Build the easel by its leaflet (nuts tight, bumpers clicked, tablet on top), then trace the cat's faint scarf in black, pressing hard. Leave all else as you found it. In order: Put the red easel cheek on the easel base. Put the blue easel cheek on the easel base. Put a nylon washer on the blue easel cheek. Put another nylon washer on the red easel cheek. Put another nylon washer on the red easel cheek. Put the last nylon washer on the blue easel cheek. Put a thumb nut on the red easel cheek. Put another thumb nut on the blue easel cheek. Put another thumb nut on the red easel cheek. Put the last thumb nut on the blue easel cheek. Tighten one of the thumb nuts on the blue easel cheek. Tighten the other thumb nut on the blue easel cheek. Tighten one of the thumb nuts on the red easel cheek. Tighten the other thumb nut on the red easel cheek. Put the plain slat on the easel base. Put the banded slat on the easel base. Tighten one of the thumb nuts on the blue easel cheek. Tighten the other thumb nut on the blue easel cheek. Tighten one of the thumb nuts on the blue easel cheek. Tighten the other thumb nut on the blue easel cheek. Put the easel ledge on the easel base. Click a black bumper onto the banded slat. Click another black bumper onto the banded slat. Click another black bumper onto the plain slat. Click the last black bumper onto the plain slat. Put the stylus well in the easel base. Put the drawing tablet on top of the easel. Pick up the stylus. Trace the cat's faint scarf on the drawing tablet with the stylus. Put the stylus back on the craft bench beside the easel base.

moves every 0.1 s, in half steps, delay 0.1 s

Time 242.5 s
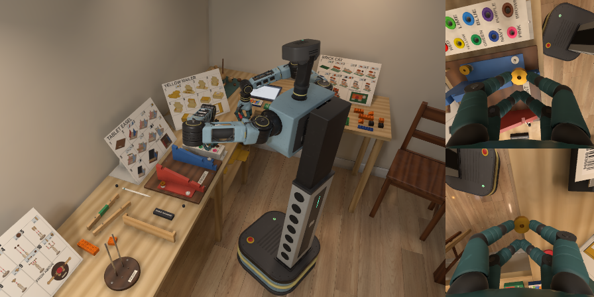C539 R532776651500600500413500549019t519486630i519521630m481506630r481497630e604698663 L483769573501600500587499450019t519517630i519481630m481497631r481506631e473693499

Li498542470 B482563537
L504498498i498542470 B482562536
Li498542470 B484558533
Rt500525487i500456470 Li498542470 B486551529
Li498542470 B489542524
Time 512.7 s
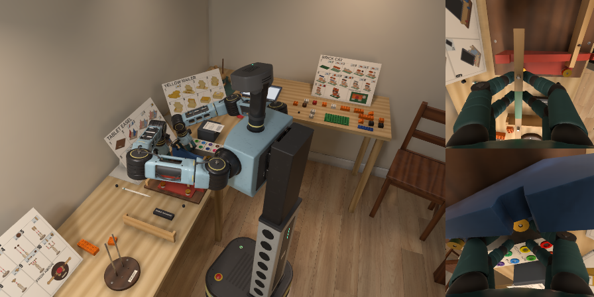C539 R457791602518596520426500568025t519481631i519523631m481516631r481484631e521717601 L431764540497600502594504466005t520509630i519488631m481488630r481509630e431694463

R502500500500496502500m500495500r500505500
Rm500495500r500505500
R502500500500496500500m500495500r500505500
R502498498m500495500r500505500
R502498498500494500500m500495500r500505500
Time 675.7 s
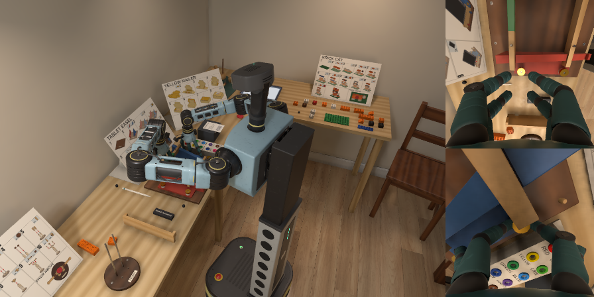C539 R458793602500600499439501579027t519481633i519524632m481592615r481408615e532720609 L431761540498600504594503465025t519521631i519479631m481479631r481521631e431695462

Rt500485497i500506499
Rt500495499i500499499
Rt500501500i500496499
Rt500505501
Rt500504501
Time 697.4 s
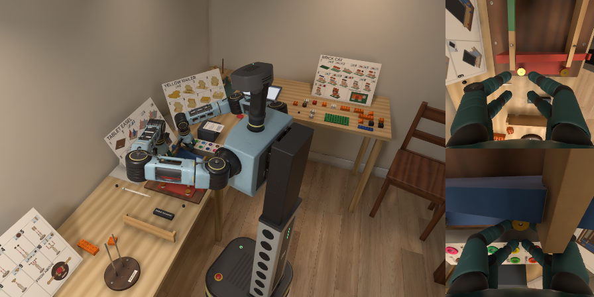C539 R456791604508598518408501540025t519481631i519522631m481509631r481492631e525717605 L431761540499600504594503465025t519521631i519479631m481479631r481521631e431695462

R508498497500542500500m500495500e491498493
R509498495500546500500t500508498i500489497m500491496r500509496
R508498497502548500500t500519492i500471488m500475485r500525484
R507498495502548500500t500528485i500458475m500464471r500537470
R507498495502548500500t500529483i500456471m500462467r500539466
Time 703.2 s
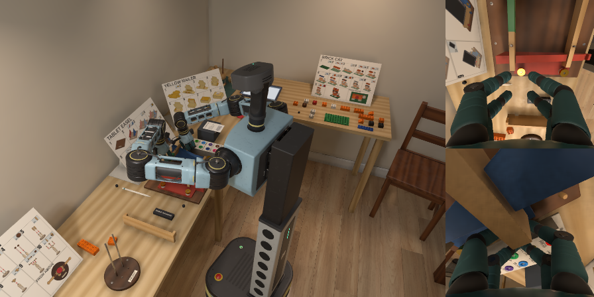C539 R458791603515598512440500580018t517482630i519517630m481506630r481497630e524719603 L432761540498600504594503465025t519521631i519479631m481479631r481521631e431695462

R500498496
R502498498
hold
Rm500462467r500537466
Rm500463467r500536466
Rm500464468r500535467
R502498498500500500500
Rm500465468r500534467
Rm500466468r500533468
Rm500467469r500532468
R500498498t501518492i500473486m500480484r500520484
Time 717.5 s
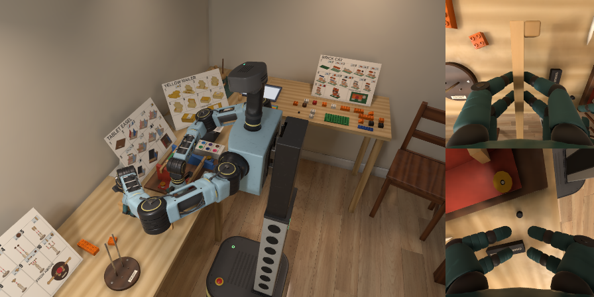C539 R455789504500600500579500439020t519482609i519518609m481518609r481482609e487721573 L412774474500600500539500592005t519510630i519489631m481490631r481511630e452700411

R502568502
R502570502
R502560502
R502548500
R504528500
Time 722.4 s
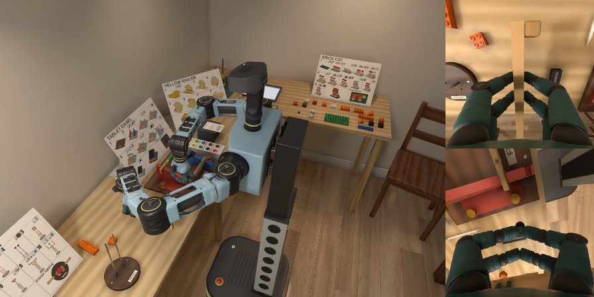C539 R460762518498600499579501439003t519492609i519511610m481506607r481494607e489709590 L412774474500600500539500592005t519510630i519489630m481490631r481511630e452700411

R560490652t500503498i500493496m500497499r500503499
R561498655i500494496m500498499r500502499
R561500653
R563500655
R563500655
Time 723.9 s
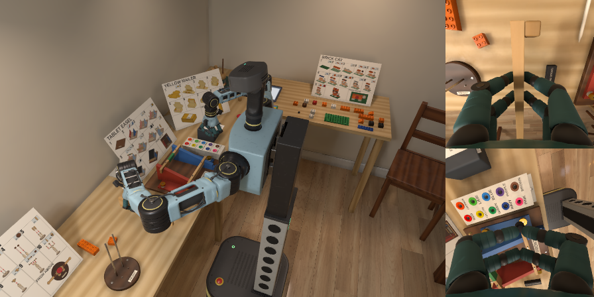C539 R489761595499600500579500439003t519492609i519511610m481506608r481494608e558702629 L415764476499600500547500588005t519510630i519489630m481490631r481511630e452697411

L557466550500586498500
Rt500504497i500490492m500495496r500505496 L559480552498590498500
L555490550500590500500
Rt500505497m500494496r500506496 L554496547500590500500
Rt500506497i500489491m500493495r500507495 L550498545500590498500e483496529
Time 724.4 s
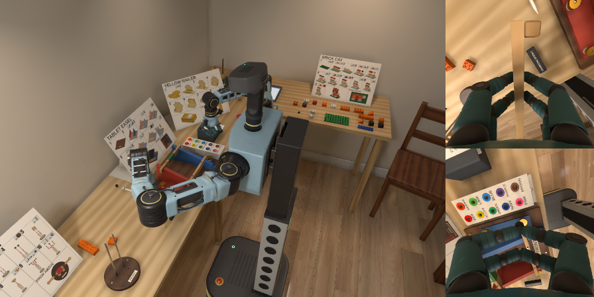C539 R489761595500600500579500439002t519492609i519510610m481506607r481494607e558702629 L426760487499600500591501542005t519510630i519489630m481490631r481511630e450695415

L550498543500590498500e483494530
L548498541500590498500e485490529
Re498496502 L546498541500590498500
L544498538500590500500
L542498538500588500500
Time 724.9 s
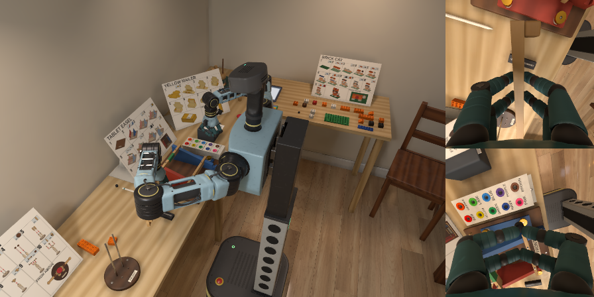C539 R489761595500600500579500439001t519493609i519510610m481506607r481494607e558701629 L436760496500600500597500477005t519510630i519489630m481490631r481511630e447693421

L545500537500588500500
R502500498t500505496i500491493 L545498537500590498500
Rt500505496i500494496m500492495r500507495 L543498536500590498500
Rr500508495 L543498536500590498500
L541498536500588500500
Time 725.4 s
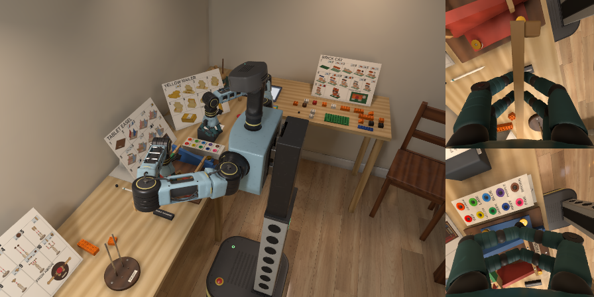C539 R489761595500600500579500439000t519494608i519506606m481505608r481494607e558701629 L445760504500600500562499422005t519510630i519489630m481490631r481511630e444694429

L543498536500590500500
L543498536500590500500
L543498536502590500500e492496545
Ri500493496 L543498536502588500500e492494543
L541498536500588500500t499475486m500542464
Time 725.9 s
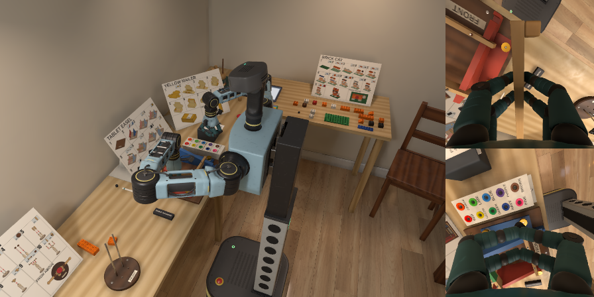C539 R490761595500600500579500439000t519494608i519505606m481505608r481495608e558702629 L453760513500600500501500400005t519510630i519489630m481490631r481511630e441694438

L543498536500588500500
L543500536500590500500
L545500537500590498500
L544498538500590498500e497500550
L544498538500590498500e499498552
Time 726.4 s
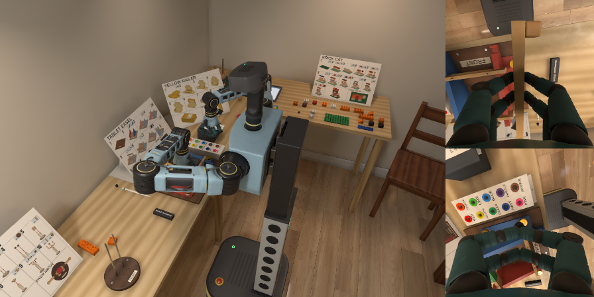C539 R490761595500600500579500439000t519494608i519505606m481505608r481495608e558701629 L462760521500600499439499420005t518510630i519489630m481490631r481511630e440694449

L546498541502590500500e502498559
L548500541502590500500e504498559
L550502543502588500500
L550504545502588500500
L552512545502588500500
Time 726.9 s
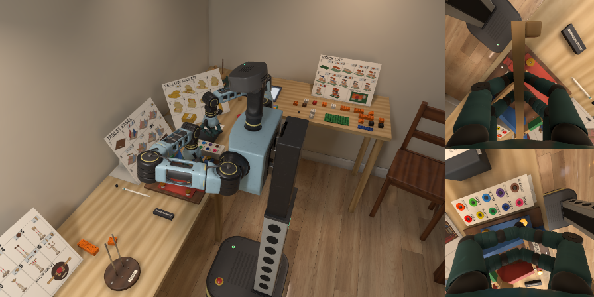C539 R490761595500600500579500439000t519494608i519505606m481505608r481495608e558701629 L472760530500600499403500474005t518510630i519489630m481490631r481511630e441694462

L554524545502590500500
L550544541502584500500
L543570536500572500500
L530588525502550500500e516538544
L519596512502528500500
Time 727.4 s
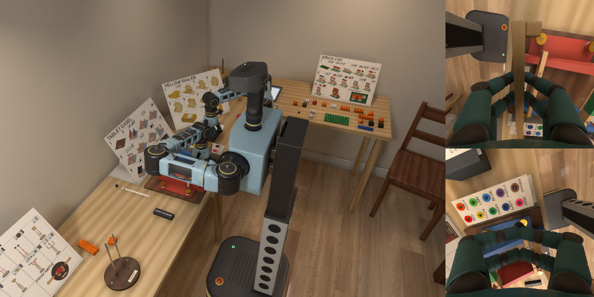C539 R490761595500600500579500439000t519494608i519505606m481505608r481495608e558701629 L482771539500600498405500531005t518510630i519489630m481490631r481511630e445701475

L510578501
L504548496
hold
hold
hold
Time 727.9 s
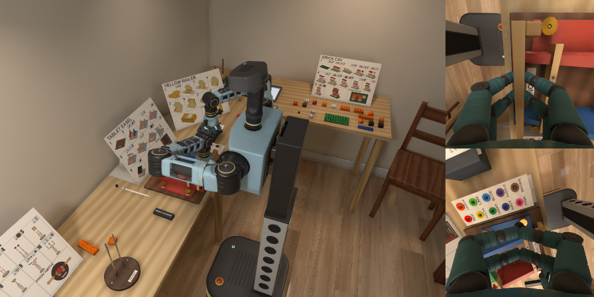C539 R490761595500600500579500439000t519494608i519505606m481505608r481495608e558701629 L483782540500600499407500536005t518510630i519489630m481490631r481511630e446705477

L500498498
hold
hold
hold
hold
R500498496 L500498496
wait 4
L500504498502502498500
L500508496
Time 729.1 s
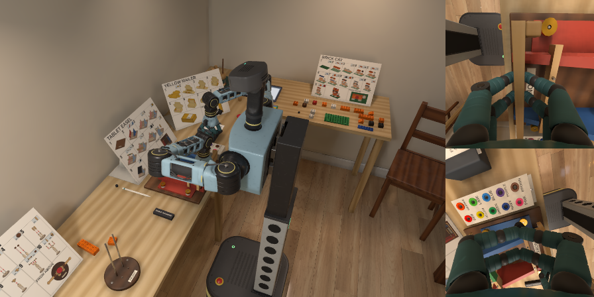C539 R489761595500600500579500439000t519494608i519505606m481505608r481495608e558701629 L482782540500600499407500536005t518510630i519489630m481490631r481511630e446705477

L500512496502504498500
L502512496502502498500
L502514498502502498500
L502514498
L500514498
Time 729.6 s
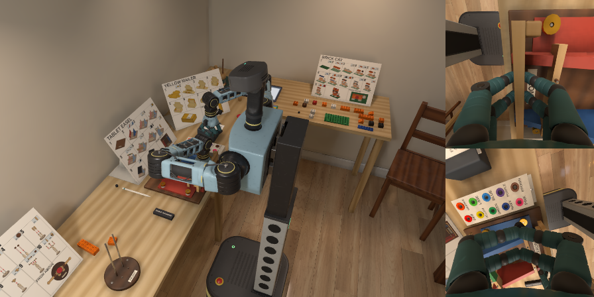C539 R489761595500600500579500439000t519494608i519505606m481505608r481495608e558701629 L482785540501600500407501537005t518510630i519489630m481490631r481511630e445707476

L500512496
L500512498
L502510498
hold
L502504500
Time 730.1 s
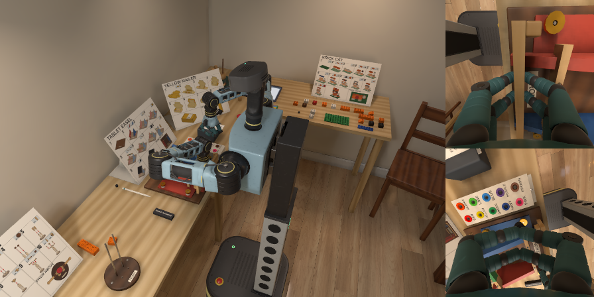C539 R489761595500600500579500439000t519494608i519505606m481505608r481495608e558701629 L483787540501600500407501537005t518510630i519489630m481490631r481511630e446708476

Lt501475486m500542463
L502500500
L502500500
L502502500
L500504498
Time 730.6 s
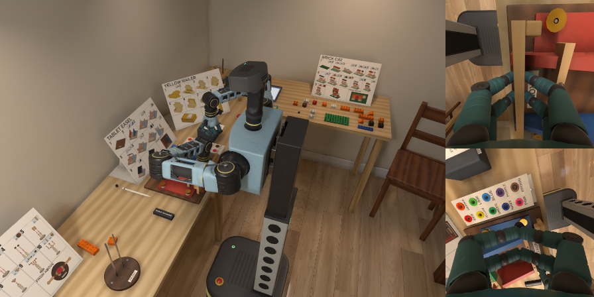C539 R489761595500600500579500439000t519494608i519505606m481505608r481495608e558701629 L483788540501600500407501537005t519510630i519489630m481490631r481511630e446709477

L500508496
L500512496
L500498498
hold
hold
hold
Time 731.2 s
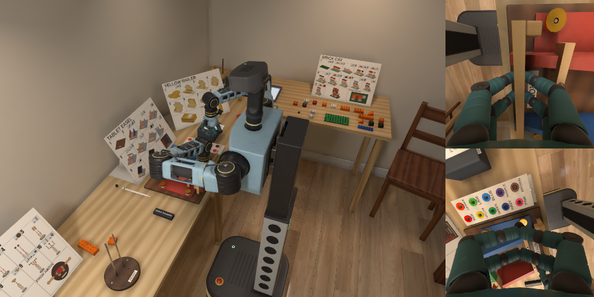C539 R489761595500600500579500439000t519494608i519505606m481505608r481495608e558701629 L483788540501600500407501537005t519510630i519489630m481490630r481511630e446709477

hold
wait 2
L502498498502500502500
L502496498502498504500
hold
L502498498502498502500
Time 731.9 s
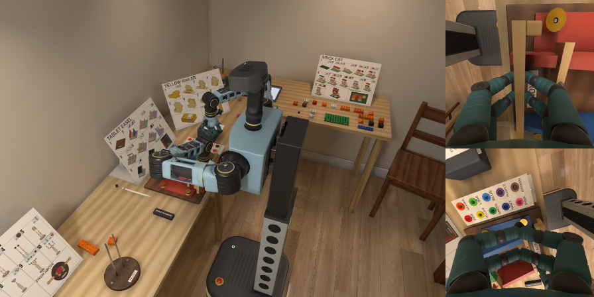C539 R489761595500600500579500439000t519494608i519505606m481505608r481495608e558701629 L483788540500600501407499537005t519510630i519489630m481490630r481511630e446708477

L500500498
L500502496
L499502494
hold
L499502494
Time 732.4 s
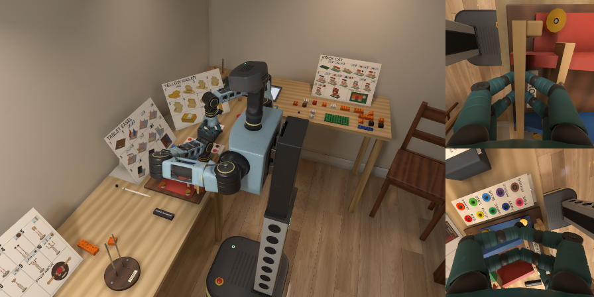C539 R489761595500600500579500439000t519494608i519505606m481505608r481495608e558701629 L483788540499600501407499537005t519510630i519489630m481490630r481511630e446708477

L500504496
L500508498
L502512498
L500498498
hold
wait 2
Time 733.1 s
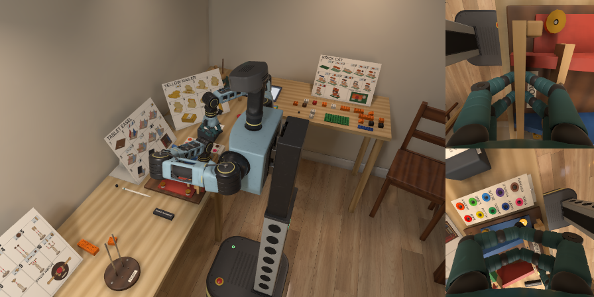C539 R489761595500600500579500439000t519494608i519505606m481505608r481495608e558701629 L483788540499600501407499537005t519510630i519489630m481490630r481511630e446708477

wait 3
L500498498t499475486i500539470
L498496498500500502500
hold
L498498498
L500500498502500500500
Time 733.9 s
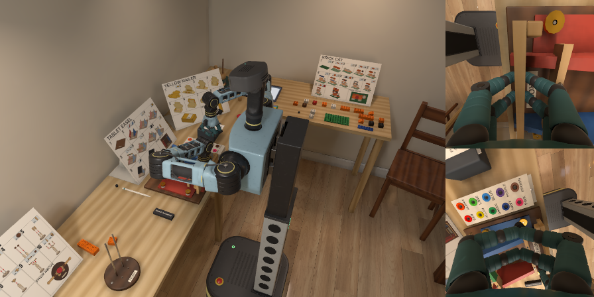C539 R490761595500600500579500439000t519494608i519505606m481505608r481495608e558701629 L483788540499600501407498537005t518510630i519489630m481490630r481511630e446708477

L500500500
L502500502
L502500504
L502502504
L500504500
L500508496
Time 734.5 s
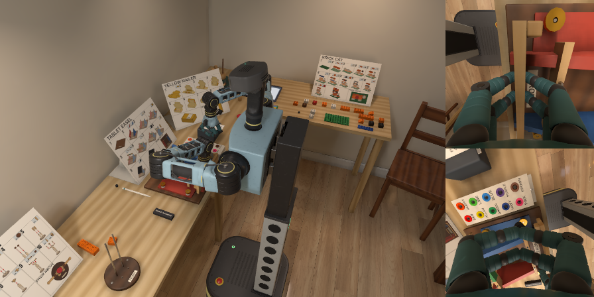C539 R489761595500600500579500439000t519494608i519505606m481505608r481495608e558701629 L483788541499600501407498537005t518510630i519489630m481490630r481511630e446709478

L498512496
L500498498
hold
hold
hold
hold
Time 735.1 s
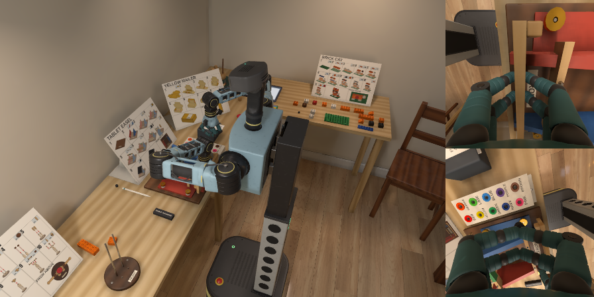C539 R489761595500600500579500439000t519494608i519505606m481505608r481495608e558701629 L483788540499600501407498537005t518510630i519489630m481490630r481511630e446709477

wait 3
L502496498
L502496498500500500500
L502498498
L502500496
L501502494
L501500490
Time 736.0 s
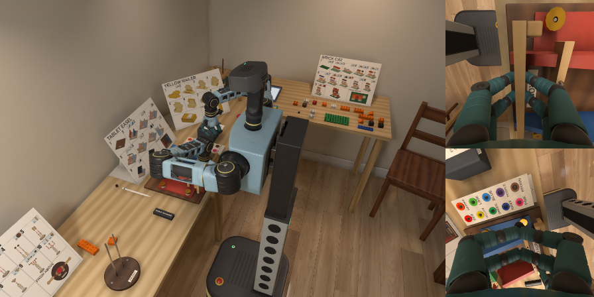C539 R489761595500600500579500439000t519494608i519505606m481505608r481495608e558701629 L483788540499600501407498537005t518510630i519489630m481490630r481511630e446709478

L499500490
L499502492
L500504498
L502506500
L504508500
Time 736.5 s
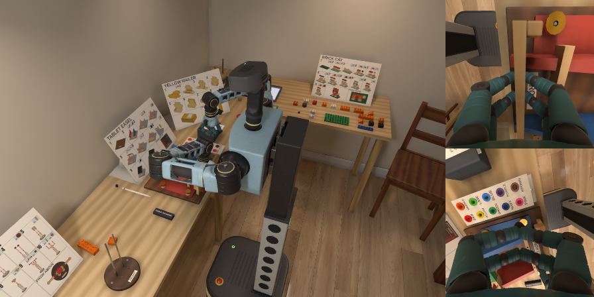C539 R489761595500600500579500439000t519494608i519505606m481505608r481495608e558701629 L482788539499600501407498537005t518510630i519489630m481490630r481511630e446709477

L504508500
L504506502
L502504502
hold
hold
L502498498
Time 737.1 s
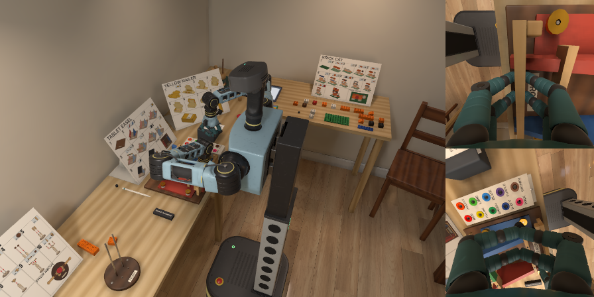C539 R489761595500600500579500439000t519494608i519505606m481505608r481495608e558701629 L483790539499600501407498537005t518510630i519489630m481490630r481511630e446710477

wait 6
Ri500494496m500493494r500507494
Lt500477488i500536475m500539468r500463473
Rm500492494 Lt500489495i500518491m500521488r500481490
Rr500508494 Lt500501500i500499500m500499500r500501500
Lt500503500i500497500m500497500r500502500
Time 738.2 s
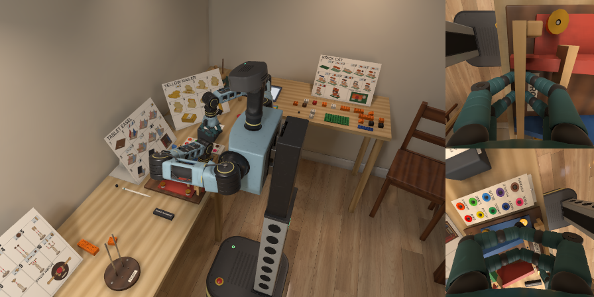C539 R489761595500600500579500439000t519494608i519505606m481505608r481495608e558701629 L483790539499600501407498537007t518512631i519488630m481489631r481512631e446710477

L500500498t500504500i500496500m500496500r500504500
Lt500506500i500494500m500493500r500506500
L500500496t500506500r500506500
Lt500504500r500503500
Lt500501500
